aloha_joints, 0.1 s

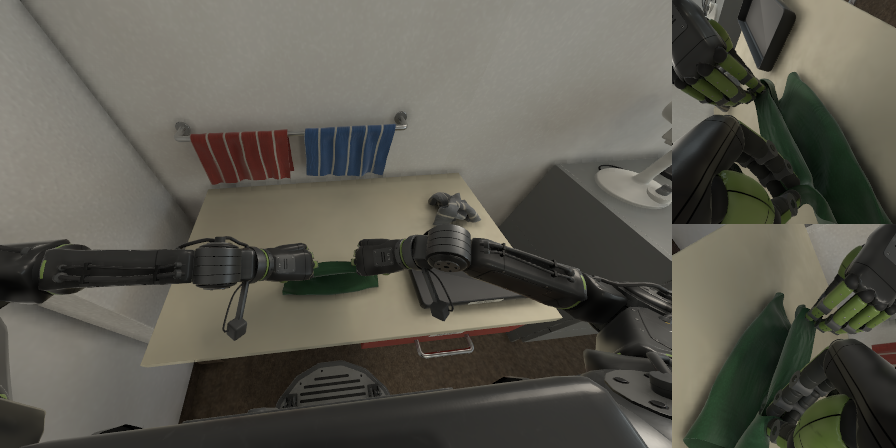R joints 35 57 -54 136 54 -55 -30, 361 -111 861, 45 0 -89, 1 100 0, 0, tips 15 40 124, 20 53 126, 4 50 125, -12 47 122, -28 49 109. L joints 80 49 -105 134 39 -42 5, 364 54 862, 45 -1 -89, 0 100 0, 0, tips 16 -43 122, 21 -57 125, 4 -56 125, -13 -51 122, -27 -53 109. Torso joints 393. Base. Head -6 50. Camera 98 -8 1357, 63 -6 -77, -10 -100 0
[1.390, 0.851, -1.824, 2.334, 0.682, -0.733, 0.079, 0.00, 0.016, -0.043, 0.122, 0.021, -0.057, 0.125, 0.004, -0.056, 0.125, -0.013, -0.051, 0.122, -0.027, -0.053, 0.109, 0.603, 0.990, -0.944, 2.369, 0.941, -0.969, -0.517, 0.00, 0.015, 0.040, 0.124, 0.020, 0.053, 0.126, 0.004, 0.050, 0.125, -0.012, 0.047, 0.122, -0.028, 0.049, 0.109, 0.393, 0.000, 0.000, 0.000, -0.099, 0.880]

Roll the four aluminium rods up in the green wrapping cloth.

[1.342, 0.855, -1.818, 2.372, 0.595, -0.775, 0.114, 0.00, 0.017, -0.057, 0.116, 0.020, -0.046, 0.121, 0.004, -0.051, 0.123, -0.013, -0.051, 0.122, -0.027, -0.053, 0.109, 0.559, 1.006, -0.952, 2.404, 0.873, -0.950, -0.494, 0.00, 0.017, 0.059, 0.116, 0.020, 0.039, 0.120, 0.004, 0.045, 0.122, -0.012, 0.047, 0.122, -0.028, 0.049, 0.109, 0.393, 0.000, 0.000, 0.000, -0.097, 0.879]
